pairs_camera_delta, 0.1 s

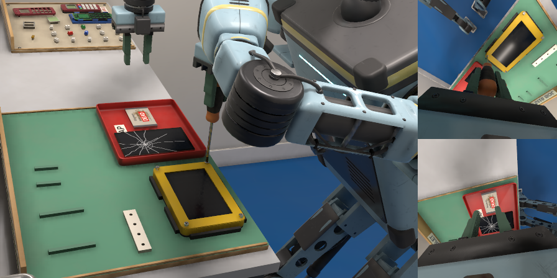R -168 -188 1326, -11 84 53, 93 -11 36, 34. L 14 -83 1136, -11 85 52, -66 32 -68, 29. Base. Camera 708, 13 -85 -52

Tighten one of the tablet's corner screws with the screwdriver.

R: position x=+0 y=+0 z=+0 | L: position x=+2 y=-4 z=-3 rotation rx=+1.3 ry=-11.8 rz=-7.6 grip=-29 | base forward=+0 left=+0 turn_left=+0.0
